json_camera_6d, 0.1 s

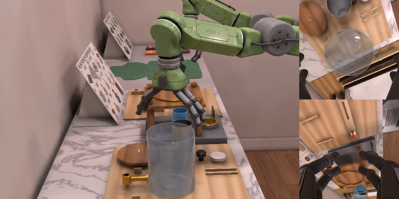R 160 -175 1764, -7 100 2, 95 8 -31, 39, tips 18 -27 146, 18 28 146, -18 27 146, -18 -27 146. L 58 52 1178, 4 94 35, 86 15 -49, 126, tips 18 92 135, 18 -93 134, -18 -93 135, -18 93 134. Base. Camera 697, -4 -94 -35
{"right": {"position": [0.160, -0.175, 1.764], "rotation": [0.310, 0.001, 0.951, 0.948, 0.076, -0.309], "gripper": 0.039, "thumb": [0.018, -0.027, 0.146], "index": [0.018, 0.028, 0.146], "middle": [-0.018, 0.027, 0.146], "ring": [-0.018, -0.027, 0.146]}, "left": {"position": [0.058, 0.052, 1.178], "rotation": [0.506, -0.320, 0.801, 0.862, 0.148, -0.486], "gripper": 0.126, "thumb": [0.018, 0.092, 0.135], "index": [0.018, -0.093, 0.134], "middle": [-0.018, -0.093, 0.135], "ring": [-0.018, 0.093, 0.134]}, "base": [0.000, 0.000, 0.000]}

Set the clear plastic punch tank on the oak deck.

{"right": {"position": [0.160, -0.175, 1.764], "rotation": [0.310, 0.001, 0.951, 0.948, 0.076, -0.309], "gripper": 0.039, "thumb": [0.018, -0.028, 0.146], "index": [0.018, 0.028, 0.146], "middle": [-0.018, 0.027, 0.146], "ring": [-0.018, -0.027, 0.146]}, "left": {"position": [0.059, 0.068, 1.185], "rotation": [0.507, -0.320, 0.800, 0.861, 0.149, -0.486], "gripper": 0.126, "thumb": [0.018, 0.088, 0.138], "index": [0.018, -0.086, 0.139], "middle": [-0.018, -0.086, 0.139], "ring": [-0.018, 0.086, 0.139]}, "base": [0.000, 0.000, 0.000]}
